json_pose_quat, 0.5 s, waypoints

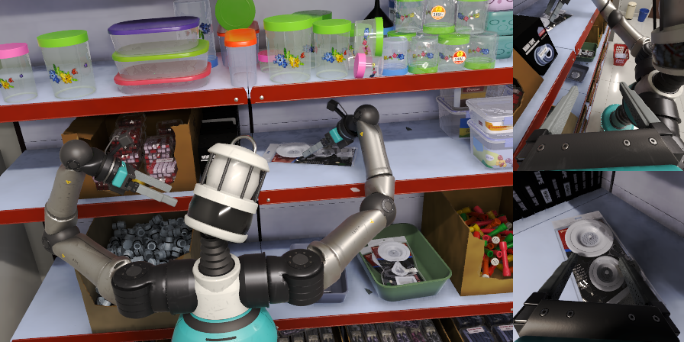R 550 -288 1143, 58 53 -62, 68 -73 1, 80. L 195 114 1210, 18 -78 -59, -96 -28 8, 80. Camera -871 -99 1768, 90 0 -43, -3 -100 -7
{"right": {"position": [0.550, -0.288, 1.143], "rotation": [0.157, -0.835, -0.333, -0.409], "gripper": 0.080}, "left": {"position": [0.195, 0.114, 1.210], "rotation": [0.298, 0.724, -0.523, 0.338], "gripper": 0.080}}

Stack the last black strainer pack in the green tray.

{"right": {"position": [0.557, -0.283, 1.120], "rotation": [0.159, -0.836, -0.336, -0.404]}}
